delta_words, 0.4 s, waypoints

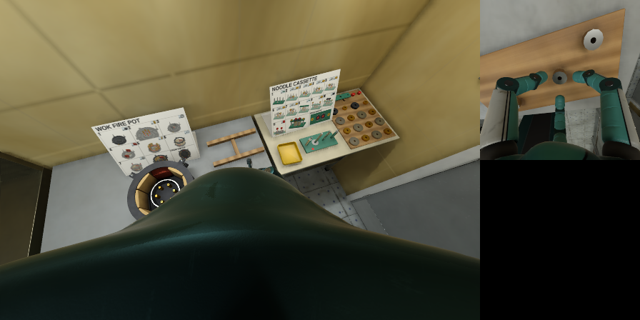R 56 852 233, 0 100 0, 93 0 -37, 48, tips 0 -32 153, 28 16 152, -28 16 152. Base. Camera 911, 0 91 41, 100 0 0

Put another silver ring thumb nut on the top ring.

R down 30 tipright 1 close 22t500513500i490494500m510494500 B500500500
